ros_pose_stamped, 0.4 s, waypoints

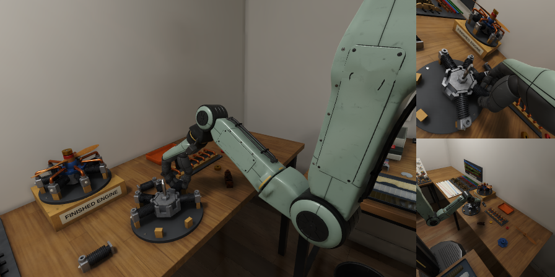R 541 -3 73, -1 1 -100, 97 23 -1, 22, tips 20 36 148, 30 77 150, 8 77 149, -14 52 67. Base. Camera 52 380 475, 62 -68 -38, -75 -66 -5
pose: {position: {x: 0.5412, y: -0.0032, z: 0.0725}, orientation: {x: -0.622, y: -0.783, z: -0.001, w: 0.008}}
gripper: {position: 0.0225}
thumb: {thumb_x: 0.0197, thumb_y: 0.0356, thumb_z: 0.1482}
index: {index_x: 0.0305, index_y: 0.0772, index_z: 0.1496}
middle: {middle_x: 0.0083, middle_y: 0.0771, middle_z: 0.1494}
ring: {ring_x: -0.0135, ring_y: 0.0521, ring_z: 0.0670}
base: {forward: 0.0000, left: 0.0000, turn_left: 0.000}

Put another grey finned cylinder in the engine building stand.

pose: {position: {x: 0.5413, y: -0.0030, z: 0.0588}, orientation: {x: -0.622, y: -0.783, z: -0.002, w: 0.007}}
gripper: {position: 0.0076}
thumb: {thumb_x: 0.0216, thumb_y: 0.0599, thumb_z: 0.1403}
index: {index_x: 0.0295, index_y: 0.0653, index_z: 0.1455}
middle: {middle_x: 0.0076, middle_y: 0.0653, middle_z: 0.1447}
ring: {ring_x: -0.0135, ring_y: 0.0521, ring_z: 0.0669}
